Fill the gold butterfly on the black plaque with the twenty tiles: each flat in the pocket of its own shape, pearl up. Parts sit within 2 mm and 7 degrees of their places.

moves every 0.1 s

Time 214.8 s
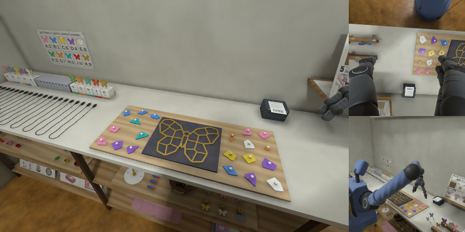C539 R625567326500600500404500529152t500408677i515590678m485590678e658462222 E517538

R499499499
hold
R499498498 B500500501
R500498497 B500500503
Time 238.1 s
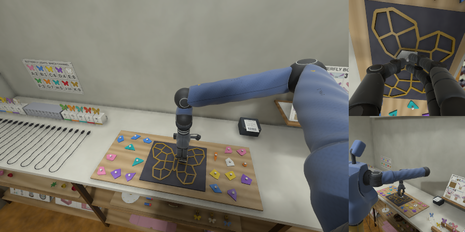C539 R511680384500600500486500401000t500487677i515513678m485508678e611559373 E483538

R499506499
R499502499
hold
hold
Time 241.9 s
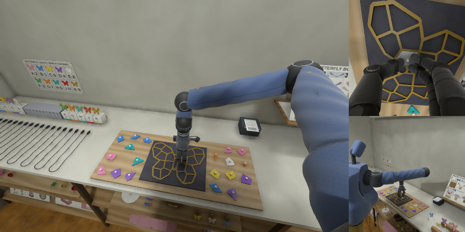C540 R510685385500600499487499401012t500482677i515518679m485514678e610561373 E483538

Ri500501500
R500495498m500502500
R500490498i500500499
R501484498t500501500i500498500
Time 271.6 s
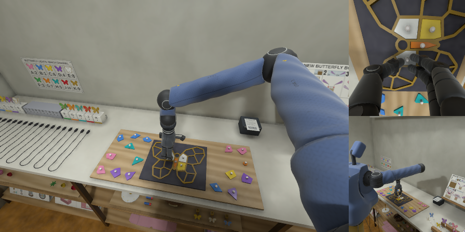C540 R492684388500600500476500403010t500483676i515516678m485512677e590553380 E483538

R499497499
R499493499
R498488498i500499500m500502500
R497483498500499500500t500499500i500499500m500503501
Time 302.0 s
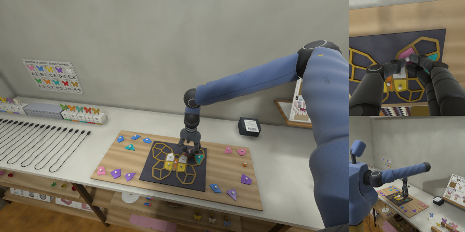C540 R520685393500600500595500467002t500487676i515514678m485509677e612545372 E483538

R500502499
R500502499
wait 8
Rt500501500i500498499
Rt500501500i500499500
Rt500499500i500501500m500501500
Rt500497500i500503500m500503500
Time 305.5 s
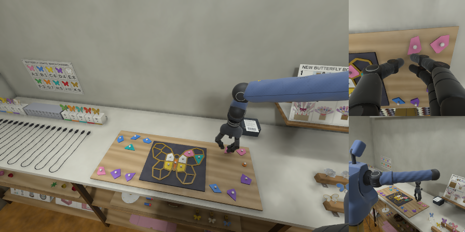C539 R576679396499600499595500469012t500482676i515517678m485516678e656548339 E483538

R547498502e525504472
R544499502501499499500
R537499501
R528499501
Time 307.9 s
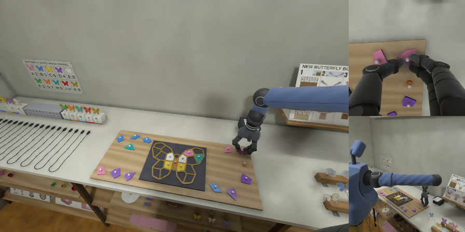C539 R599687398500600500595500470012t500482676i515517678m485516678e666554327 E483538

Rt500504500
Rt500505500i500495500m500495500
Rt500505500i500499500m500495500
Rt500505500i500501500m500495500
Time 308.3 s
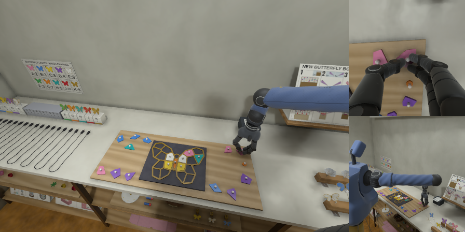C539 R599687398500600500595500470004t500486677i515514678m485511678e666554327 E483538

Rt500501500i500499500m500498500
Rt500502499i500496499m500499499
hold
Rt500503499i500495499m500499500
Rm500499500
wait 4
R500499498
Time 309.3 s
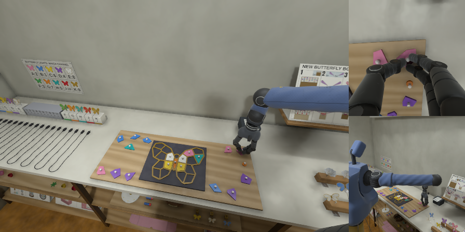C539 R599687398500600500595500470001t500487677i515513679m485508677e666554327 E483538

R500495498
R499491498
R497482499500501500500
R493477499500502500500
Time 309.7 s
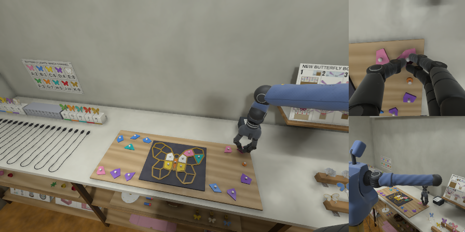C539 R599682398500600500595500469001t500487677i515513679m485508677e667553325 E483538

R480481499500505500500
R467488500499509500500
R456494501499513500500
R452498501500514500500e474497531
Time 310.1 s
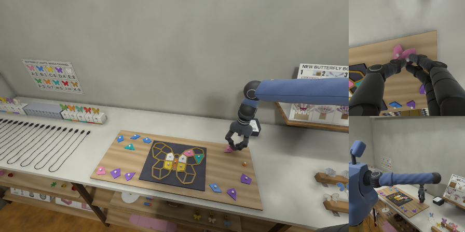C539 R584678399500600500589500455001t500487677i515513679m485508677e661552333 E483538

R450498500500514500500e473496531
R450498500500515500500e473498530
R450498499500515500500e469500531
R450498500500514500500e470501529
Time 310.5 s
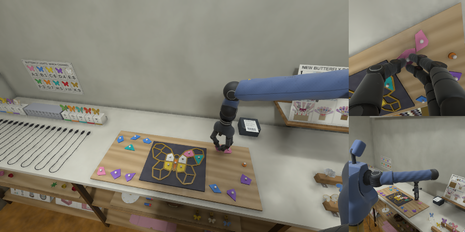C539 R562680399501600500577499436001t500487677i515513679m485508677e649551347 E483538

R450498501501514501500e469501527
R450499500500515501500
R451498500500515501500
R451499500500514500500
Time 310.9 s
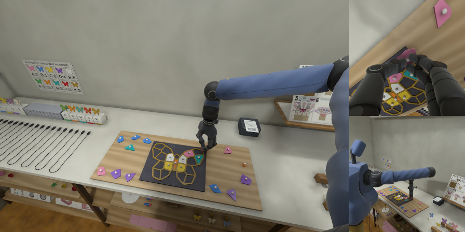C540 R541680400500600500560500420001t500487677i515513679m485508677e634552359 E483538

R451498500500514500500e463504524
R450498500501515501500e463502522
R450498500501515501500
R450498500500514500500
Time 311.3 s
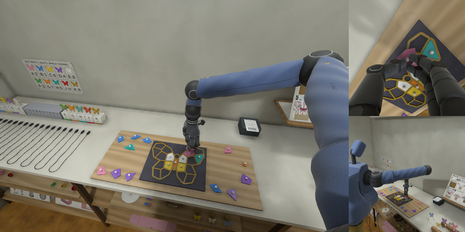C540 R519679400500600500541500409001t500487677i515513679m485508677e617552370 E483538

R450498500500514500500
R450498500500514500500
R452499500500514501500e459505515
R453498500501514501500
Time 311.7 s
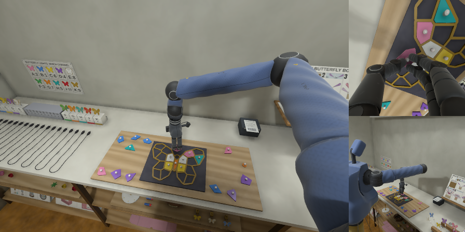C540 R498681401500600499520499402001t500487677i515513679m485508677e598557378 E483538

R461499499501512500500
R470502498501509500500
R482504500501505501500
R493510499
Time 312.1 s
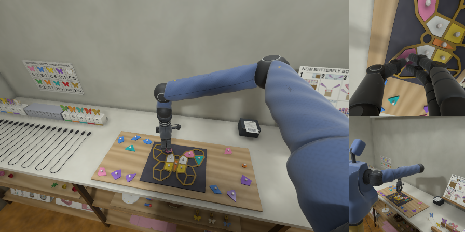C540 R487683401500600500508500400001t500487677i515513679m485508677e587559381 E483538

R498510499
R499506499500500500500
R499502499
hold
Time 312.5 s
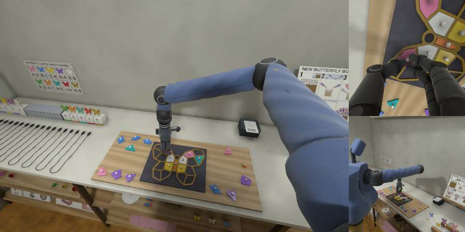C540 R486686401500600500508500400001t500487677i515513679m485508677e585561381 E483538

hold
hold
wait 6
R499500498500501500500
hold
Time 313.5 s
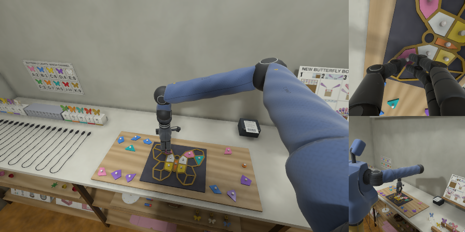C540 R486686401500600500508500400001t500487677i515513679m485508677e585562381 E483538

R500500499
R500501499
R499502499
R499502499
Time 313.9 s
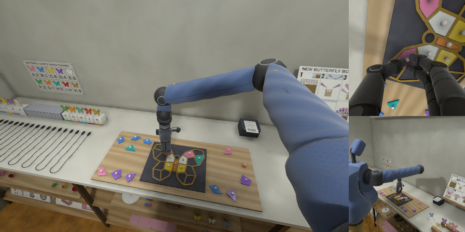C540 R486687401500600500507500400001t500487677i515513679m485508677e585562381 E483538

R500502499
R500501498
hold
hold
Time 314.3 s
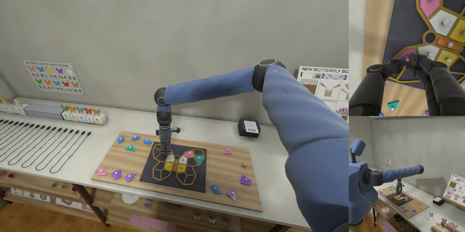C540 R486688401500600500508500400001t500487677i515513679m485508677e585563381 E483538

hold
Rt500502499i500498499
Rt500501500i500500501
Rt500498500i500502500m500502500
Rt500497500i500503500m500503500
Rt500496500i500505500m500505500
Rt500495500i500505500m500507500
Rt500495500i500505500
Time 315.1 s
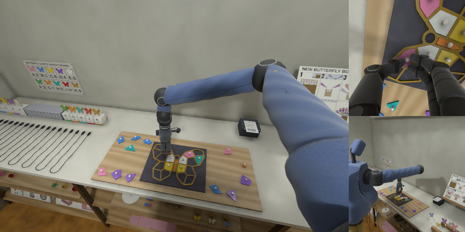C540 R486688401500600500508500400010t500483677i515517678m485514677e585563381 E483538

Rm500504501
R499497499
R499493499i500501500
R498488500t500501500i500498500
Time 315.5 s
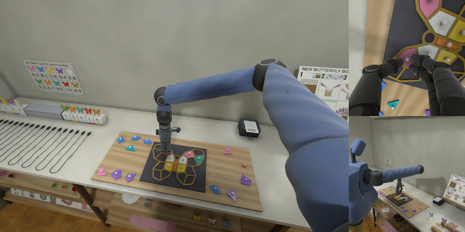C540 R486687401500600500508500400015t500480677i515519678m485516678e585562381 E483538

R497483500500498500500
R489484505500494500500
R478491512500487500500
R468497518500481499500i500499500
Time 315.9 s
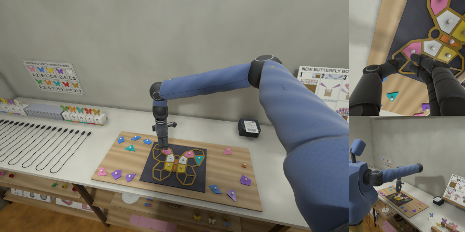C540 R480682405500600500522500402013t500481677i515517678m485517678e581559383 E483538

R462499522501478499500
R459498524501476500500e454494507
R459498524501476500500e452493505
R463497522501478500500
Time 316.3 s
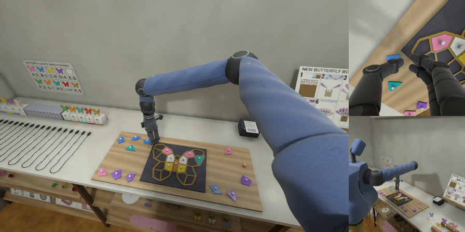C540 R463682416500600499555499416013t500481677i515517678m485516678e561556385 E483538

R468498518501480500500
R477498513501486500500
R487498507501492501500
R495499502
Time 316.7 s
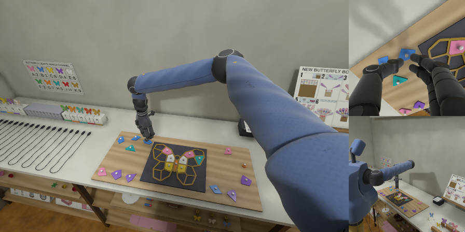C540 R455682421500600500569500428013t500481677i515517678m485516678e549555385 E483538

R499499500
R499499499501500500500
hold
hold
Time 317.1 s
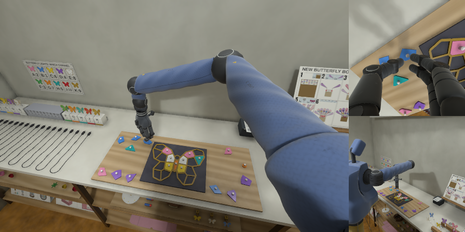C540 R454682422500600500569500428013t500481677i515517678m485517678e548555385 E483538

R500498498
hold
hold
hold
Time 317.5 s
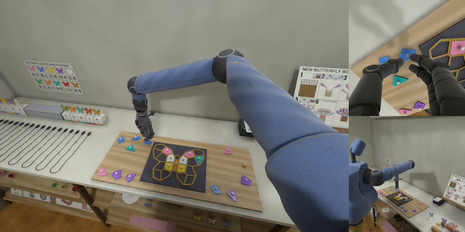C540 R454682422500600500569500428013t500481677i515517678m485516678e549555385 E483538

R499503498
R500507498
R500511498
R500514499
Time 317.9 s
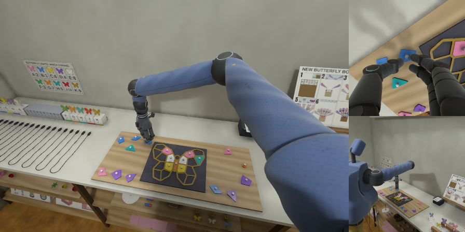C540 R454686421500600500569500428013t500481677i515517678m485516678e548557385 E483538

R500513499
R499509499
R499505498
R499502498
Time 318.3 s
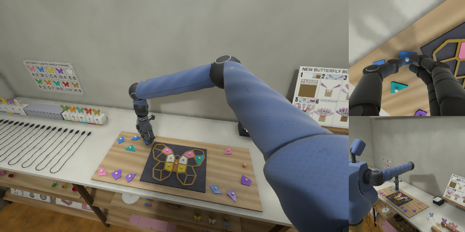C540 R454690421500600500569500428013t500481677i515517678m485517678e547560385 E483538

hold
hold
Rt500505500i500495500m500495500
hold
Rt500505500i500495500m500494500
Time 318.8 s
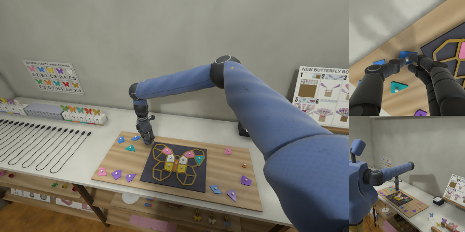C540 R454690421500600501569501428006t500485677i515513678m485513678e547561385 E483538

R500500499t500505500i500495500m500494500
Rt500501500i500499500m500499500
Rt500503499i500497499m500498499
Rt500503498
Rt500505498i500495498m500496498
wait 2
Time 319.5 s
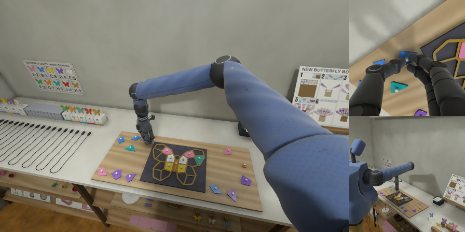C540 R454690422500600500569501428002t500486677i515512678m485509678e547561385 E483538

R500499498
hold
R500497498
R499494499
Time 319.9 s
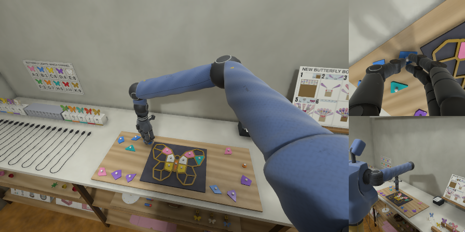C540 R454690421500600500569500428000t500487677i515512678m485507677e548560385 E483538

R499487499500501500500
R500478498500503500500
R503477497500510500500
R507483496500522500500
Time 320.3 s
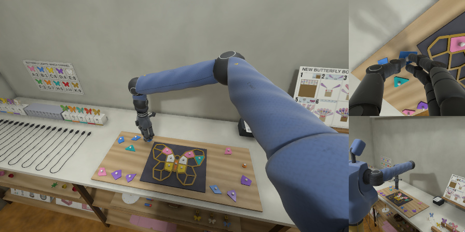C540 R455682421500600501560501420000t500487677i515512678m485507677e550557385 E483538

R509491495500532500500
R511497494499537499500e505496501
R512499493499540499500
R511497493500542500500
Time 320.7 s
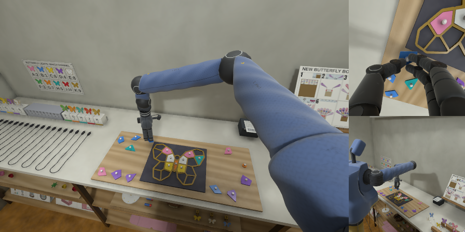C540 R461681418500600500506500400000t500487677i515512678m485507677e555556385 E483538

R513499492500543500500e517514499
R513499493500542500500e513513500
R512500493500543500500e514516499
R511500493500543500500e515515498
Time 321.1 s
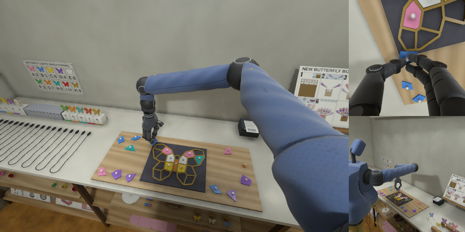C540 R466681416500600500444500417000t500487677i515512678m485507677e563562385 E483538

R512498493500542500500e515510498
R511498493500541500500e510499499
R512499493499541500500e511499499
R511498493499540500500e513501498
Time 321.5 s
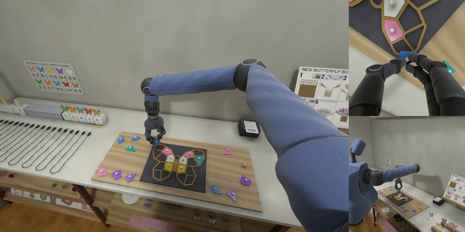C540 R471681413500600500406500467000t500487677i515512678m485507677e570563384 E483538

R512499493500540500500e510491499
R512497495500541500500e504470501
R511499493500540500500e504476500
R508499494500532500500
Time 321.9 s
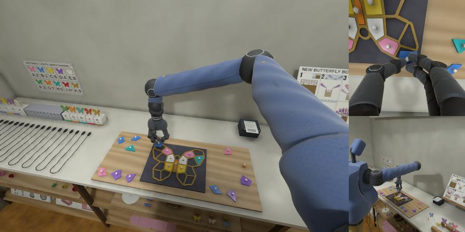C540 R477681411500600500403500526000t500487676i515512678m485507677e573555384 E483538

R507502495499524500500
R504506498500514500500e503508500
R502511498500505500500
R500509498500501500500
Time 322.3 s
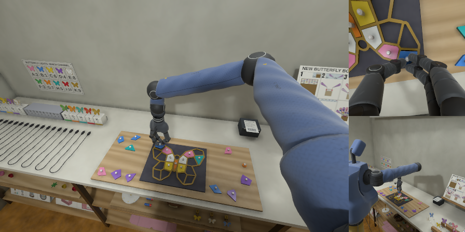C540 R478684410500600500410500543000t500487676i515512678m485507677e575557383 E483538

R499505499
hold
hold
R500499498
hold
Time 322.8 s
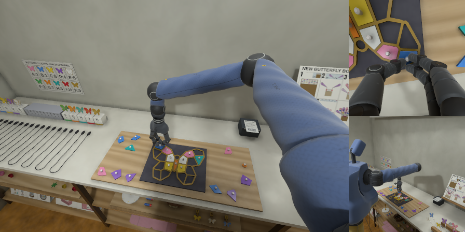C540 R478685410500600500410500543000t500487676i515512678m485507677e575558383 E483538

hold
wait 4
R499498499500501500500
R499499500500502500500
R499500501500503500500
